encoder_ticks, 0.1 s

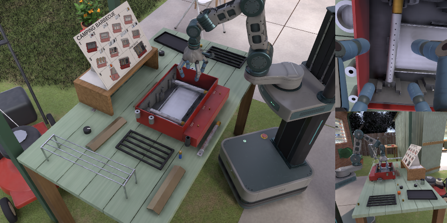R joints 13 21 10 122 0 48 -38, 485 -217 165, 0 0 -100, 100 7 0, 91, tips 0 -56 158, 54 0 158, 0 54 158, -54 0 158. Torso joints 586. Base. Camera 951 957 1167, -19 -67 -72, -96 28 -1
2200,2284,2161,3433,2049,2599,1611,91,0,-56,158,54,0,158,0,54,158,-54,0,158,586,0,0,2048

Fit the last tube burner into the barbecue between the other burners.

2184,2274,2031,3535,2054,2634,1527,141,0,-80,157,81,0,157,0,81,157,-81,0,157,586,0,0,2048
